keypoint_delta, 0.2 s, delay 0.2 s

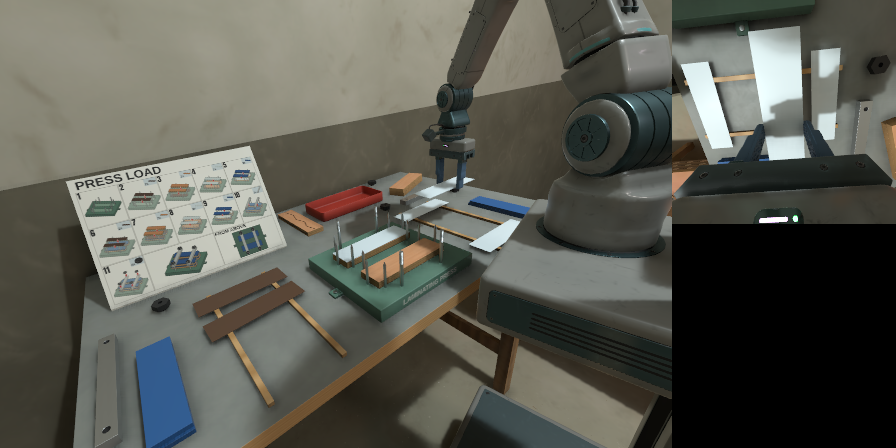R 295 289 846, 0 100 0, -58 0 81, 54. Base. Camera 404, -4 42 91, 99 10 0

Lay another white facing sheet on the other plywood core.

R448479421497500503503500493 B500500500
